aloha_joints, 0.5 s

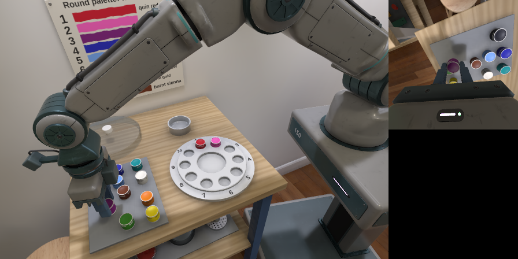R joints -12 53 -6 68 5 59 6, 701 101 895, 1 0 -100, 0 -100 0, 29. Torso joints 517. Base. Camera 531 412 1317, -8 -78 -63, -99 15 -6
[-0.209, 0.927, -0.100, 1.183, 0.096, 1.023, 0.100, 0.26, 0.517, 0.000, 0.000, 0.000]

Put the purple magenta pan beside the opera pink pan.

[-0.178, 0.674, -0.130, 1.691, 0.119, 0.776, -0.008, 0.24, 0.516, 0.000, 0.000, 0.000]
